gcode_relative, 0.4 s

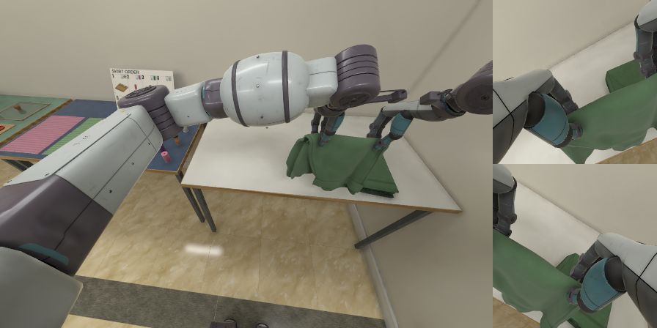R 639 -371 301, -9 9 -99, 99 6 -9, 5, tips 22 45 152, 30 70 154, 7 71 153. L 633 -194 303, -8 -9 -99, -100 -3 8, 3, tips 22 -47 152, 30 -70 155, 6 -71 154. Base. Camera 192 8 662, 65 7 -76, 11 -99 0

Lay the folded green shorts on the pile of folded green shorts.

T1 G91 G1 X-11.5 Y-47.5 Z-1.1 A-0.5 B-0.2 C0.5 S0.0
T2 G91 G1 X-11.8 Y-46.8 Z-1.5 A0.2 B-0.1 C0.6 S0.0
